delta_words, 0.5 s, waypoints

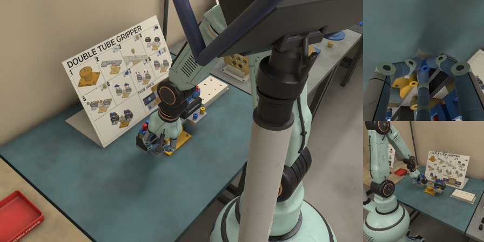R -4 795 725, -15 98 12, -77 -19 61, 9, tips 0 -11 146, 12 7 146, -11 6 146. Base. Camera 889, 6 69 72, 100 -8 0

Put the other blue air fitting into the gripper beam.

R up 5 open 9t500495500i504502500m495503500
